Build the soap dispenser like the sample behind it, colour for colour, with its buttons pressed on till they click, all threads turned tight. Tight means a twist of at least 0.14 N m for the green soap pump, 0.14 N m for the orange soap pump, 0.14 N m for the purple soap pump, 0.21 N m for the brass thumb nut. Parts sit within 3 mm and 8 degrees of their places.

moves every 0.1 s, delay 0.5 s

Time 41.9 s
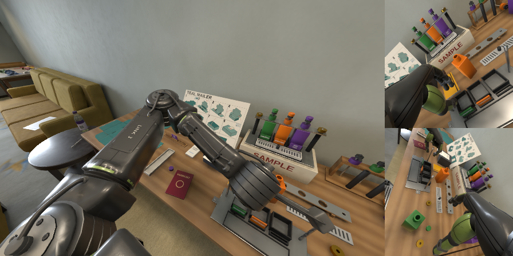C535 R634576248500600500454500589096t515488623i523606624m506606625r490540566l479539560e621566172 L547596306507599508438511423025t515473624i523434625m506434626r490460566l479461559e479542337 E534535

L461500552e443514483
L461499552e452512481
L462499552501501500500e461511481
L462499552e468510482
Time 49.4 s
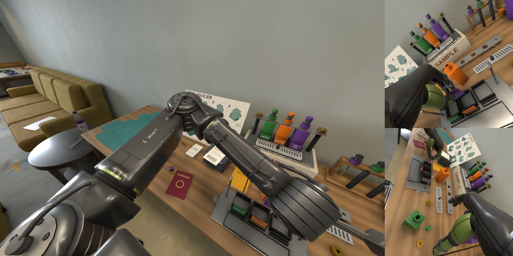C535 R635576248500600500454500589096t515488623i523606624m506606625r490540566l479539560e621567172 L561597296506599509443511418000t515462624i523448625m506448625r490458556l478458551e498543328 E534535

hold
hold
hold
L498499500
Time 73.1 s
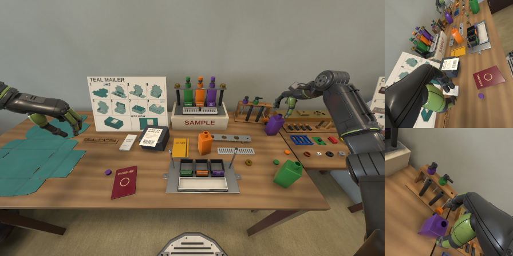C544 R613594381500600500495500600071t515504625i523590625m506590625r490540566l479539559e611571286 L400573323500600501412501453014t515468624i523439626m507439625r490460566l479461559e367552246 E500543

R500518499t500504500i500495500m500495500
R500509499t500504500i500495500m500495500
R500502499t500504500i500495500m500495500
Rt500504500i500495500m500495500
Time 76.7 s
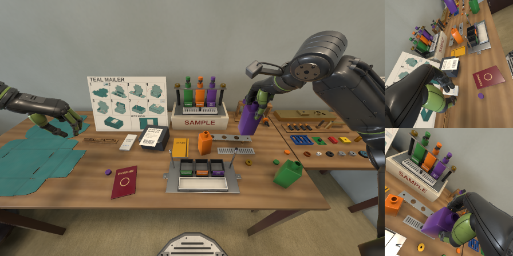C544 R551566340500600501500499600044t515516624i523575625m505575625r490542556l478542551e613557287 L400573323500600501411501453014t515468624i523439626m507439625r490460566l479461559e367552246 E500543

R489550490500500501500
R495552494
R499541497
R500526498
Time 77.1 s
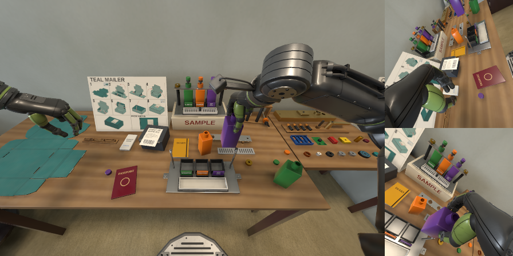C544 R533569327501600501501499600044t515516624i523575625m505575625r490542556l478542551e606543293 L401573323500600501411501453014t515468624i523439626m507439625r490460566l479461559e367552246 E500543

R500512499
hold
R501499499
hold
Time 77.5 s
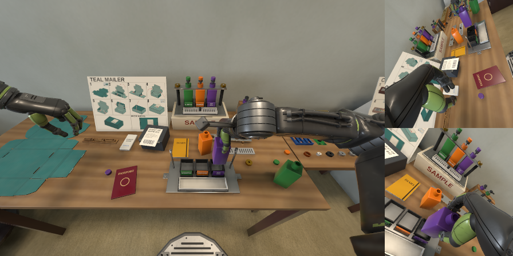C544 R528589324500600501501499600044t515516624i523575625m505575625r490542556l478542551e604552296 L401573323500600501412501453014t515468624i523439626m507439625r490460566l479461559e367552246 E500543

hold
hold
hold
R502499500
hold
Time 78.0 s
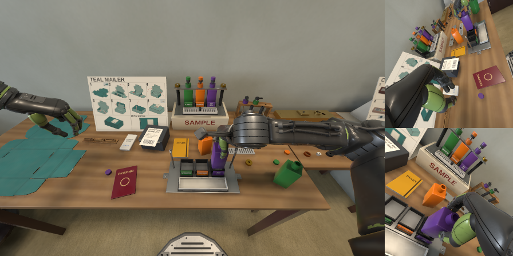C544 R527596324500600501501499600044t515516624i523575625m505575625r490542556l478542551e604557296 L401573323500600501412501453014t515468624i523439626m507439625r490460566l479461559e367552246 E500543

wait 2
R501502499
R501504499500499500500
R501505499
R501505499
R501505499
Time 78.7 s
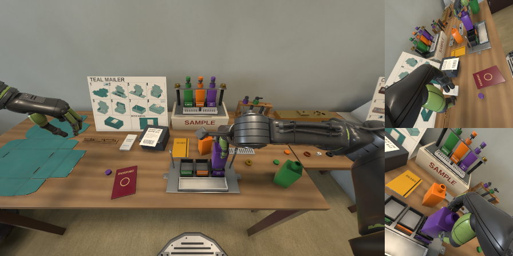C544 R528596324500600501501499600044t515516624i523575625m505575625r490542556l478542551e604557295 L401573323500600501412501453014t515468624i523439626m507439625r490460566l479461559e367552246 E500543

R501506499
R501509499
R501511499
R501511499
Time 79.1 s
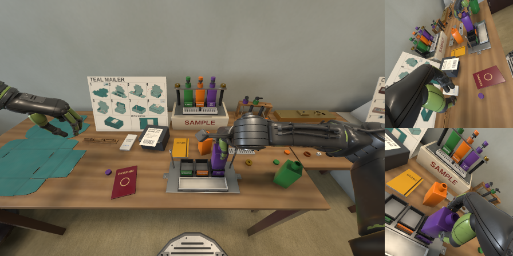C544 R528599324500600501500499600044t515516624i523575625m505575625r490542556l478542551e604558295 L401573323500600501412501453014t515468624i523439626m507439625r490460566l479461559e367552246 E500543

R501509499
R501505499
hold
hold
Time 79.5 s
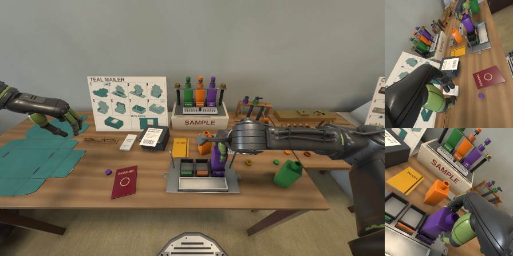C544 R528602324500600501500499600044t515516624i523575625m505575625r490542556l478542551e604560295 L401573323500600501412501453014t515468624i523439626m507439625r490460566l479461559e367552246 E500543

R501499499t501529493i499485497m500486496r500501500
Rt500510499i500495499m500495499
Rt500499500i500501500m500501500r500499500
Rt500497500i500503500m500503500r500499500
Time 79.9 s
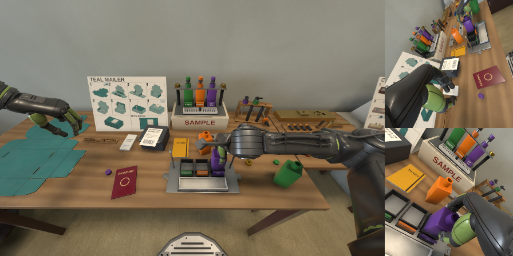C544 R528606324500600501500499600044t515516624i523575625m505575625r490542556l478542551e605563294 L401573323500600501412501453014t515468624i523439626m507439625r490460566l479461559e367552246 E500543

Rt501496500i500505500m500505500
Rt501491499i500511500m500511500r500500503l500498504
Rt500494500i500507500m500507500r500499503l500499503
Rt500498500r500499507l501498505
hold
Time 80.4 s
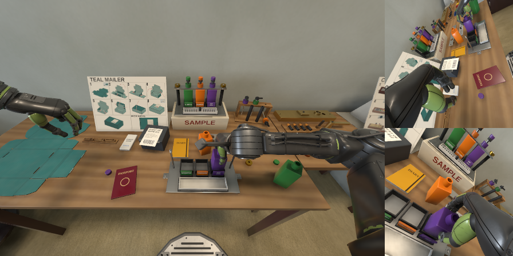C544 R528606324500600501500499600047t515514625i523576625m506576625r490542556l478542551e605563294 L401573323500600501412501453014t515468624i523439626m507439625r490460566l479461559e367552246 E500543

Rm501500500l500500502
Rt500501500r500500502l500500502
Rr500500502
Rr500500502l500500502
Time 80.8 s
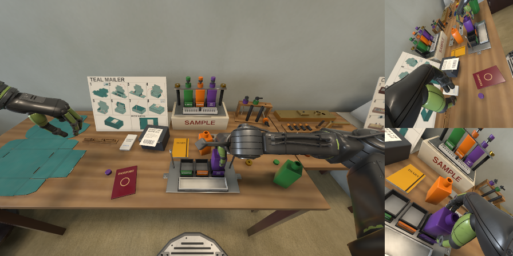C544 R528606324500600501500499600064t515506624i523585625m506585625r490541559l478540554e605563295 L401573323500600501412501453014t515468624i523439626m507439625r490460566l479461559e367552246 E500543

R501498499l500500502
R501489499e501491501
R501479499e499485502
R501472499
R502469500500498500500
R507473505500490500500
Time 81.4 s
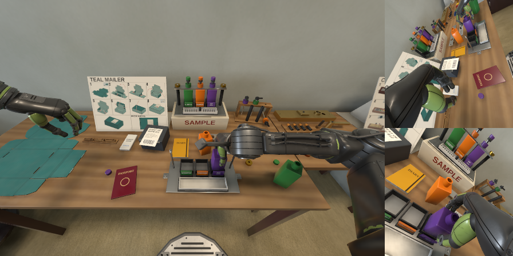C544 R528606324500600501500499600062t515508624i523585625m507585625r490540565l478539558e605563295 L401573323500600501412501453014t515468624i523439626m507439625r490460566l479461559e367552246 E500543

R513480509500482500500
R519490514500472501500
R524497518500464501500e535501463
R526501519501462501500e528500466
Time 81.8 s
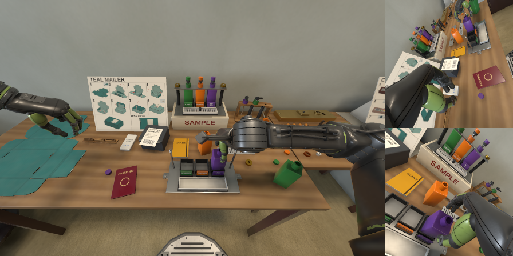C544 R528598324500600501500499600062t515508624i523585625m507585625r490540566l478539559e604558295 L401573323500600501412501453014t515468624i523439626m507439625r490460566l479461559e367552246 E500543

R525503519501464501500
R524505519501465501500
R524505519501464501500
R524507519501464501500
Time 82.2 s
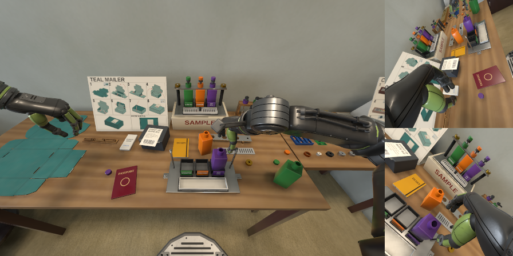C544 R533590328500600501474499597062t515508624i523585625m507585625r490540566l478539559e613555287 L401573323500600501412501453014t515468624i523439626m507439625r490460566l479461559e367552246 E500543

R523515518502464501500
R522530517502464501500
R519544514501470500500
R513553509501481500500
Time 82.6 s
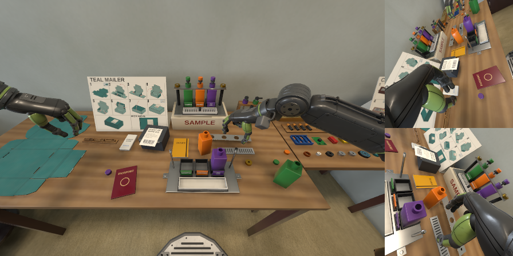C544 R543591337499600501427499569062t515508624i523585625m507585625r490540566l478539559e621556276 L400573323500600501412501453014t515468624i523439626m507439625r490460566l479461559e367552246 E500543

R507549504501490500500
R504535501501495500500
R501520500
R501508499
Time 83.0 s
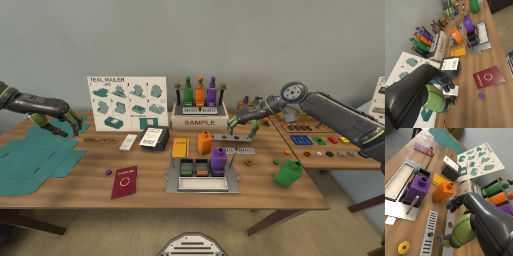C544 R552597344497600501404497528062t515508624i523585625m507585625r490540566l478539559e618562280 L400573323500600501412501453014t515468624i523439626m507439625r490460566l479461559e367552246 E500543

hold
hold
hold
R499504500t500505500i500494500m500495500
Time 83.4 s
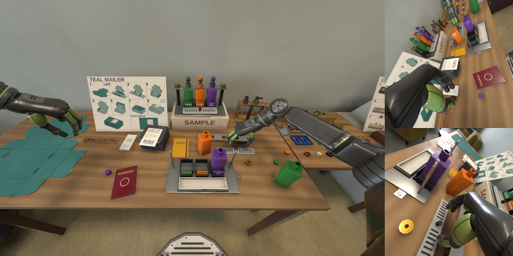C544 R557618348496600500400496503062t515508624i523585625m507585625r490540566l478539560e614571283 L400573323500600501412501453014t515468624i523439626m507439625r490460566l479461559e367552246 E500543

R498510500500500499500
R499512499t500505500i500495500m500495500
R500511499t500504500i500495500m500495500
R500507499t500504500i500495500m500495500
Rt500504500i500495500m500495500
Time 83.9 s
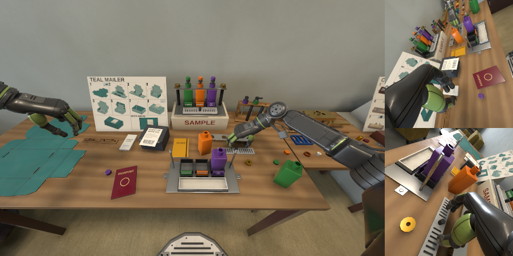C544 R557622348497600501400497502062t515508624i523585625m507585625r490540566l478539560e614572283 L400573323500600501412501453014t515468624i523439626m507439625r490460566l479461559e367552246 E500543

Rt500504500i500496500m500495500
Rt500504500i500496500m500495500
Rt500504500i500496500m500495500
Rt500504500i500496500m500495500
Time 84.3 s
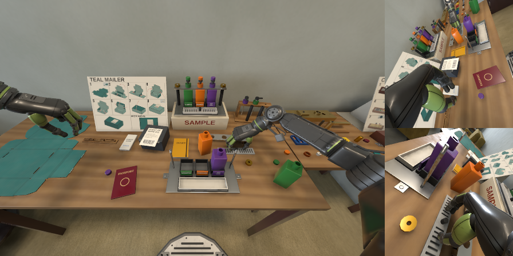C544 R556627348498600500400498502050t515514624i523578625m507579625r490540566l478539560e613574284 L400573323500600501412501453014t515468624i523439626m507439625r490460566l479461559e367552246 E500543

Rt500504500i500496500m500495500
Rt500504500i500496500m500495500
Rt500504500i500496500m500495500
Rt500505500i500496500m500495500
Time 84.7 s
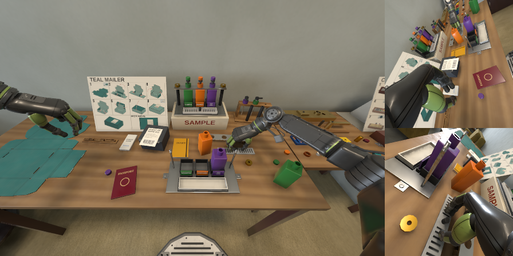C544 R556627348498600500400498502039t515518624i523572625m507572625r490540566l478539560e613574284 L400573323500600501411501453014t515468624i523439626m507439625r490460566l479461559e367552246 E500543

Rt500505500i500496500m500495500
Rt499505500i500496500m500495500
Rt499505500i500496500m500495500
Rt500505500i500496500m500495500
